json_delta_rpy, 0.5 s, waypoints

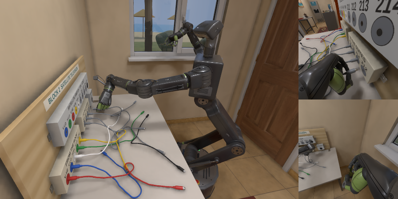R 325 -234 406, 4 57 -82, 100 -8 -1, 10, tips 17 29 107, 17 65 108, 7 44 74, -10 40 66, -21 40 59. L 631 399 67, 41 28 -87, 55 -83 0, 1, tips 17 -35 106, 19 -56 108, 7 -45 62, -10 -43 55, -22 -42 50. Base. Camera 56 1074 574, 28 -85 -45, -94 -33 3

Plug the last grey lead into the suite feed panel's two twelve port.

{"right": {"position": {"x": 0.0, "y": 0.2, "z": 0.0}, "thumb": {"thumb_x": 0.8, "thumb_y": -0.3, "thumb_z": -0.1}, "index": {"index_x": -0.1, "index_y": -0.2, "index_z": 0.0}, "middle": {"middle_x": 0.0, "middle_y": 0.1, "middle_z": 0.2}, "little": {"little_x": 0.3, "little_y": 0.0, "little_z": 0.1}}, "left": {"position": {"x": 5.7, "y": 0.7, "z": -3.5}, "rotation": {"roll": -0.6, "pitch": 0.2, "yaw": 0.5}, "grip": 0.00, "thumb": {"thumb_x": 0.9, "thumb_y": -8.4, "thumb_z": -4.1}, "index": {"index_x": 1.5, "index_y": 8.3, "index_z": -5.0}, "middle": {"middle_x": 0.0, "middle_y": 0.0, "middle_z": -0.1}, "ring": {"ring_x": -0.3, "ring_y": -0.3, "ring_z": 0.4}, "little": {"little_x": 0.9, "little_y": 0.8, "little_z": 1.0}}}
